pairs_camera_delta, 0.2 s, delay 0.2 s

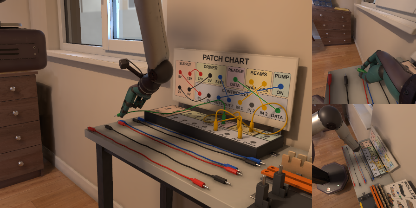R -115 28 1025, -50 83 25, -10 -34 93, 1, tips 15 34 125, 16 57 126, 6 44 66, -10 40 60, -21 41 53. Base. Camera 332, 1 -97 -25

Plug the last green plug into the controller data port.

position x=+28 y=-17 z=+11 rotation rx=+9.1 ry=+17.0 rz=+0.2 grip=-1 thumb thumb_x=+2 thumb_y=+6 thumb_z=-1 index index_x=+1 index_y=-6 index_z=-2 middle middle_x=+0 middle_y=+0 middle_z=+0 ring ring_x=+0 ring_y=+2 ring_z=-1 little little_x=+0 little_y=+0 little_z=+0 | base forward=+0 left=+0 turn_left=+0.0
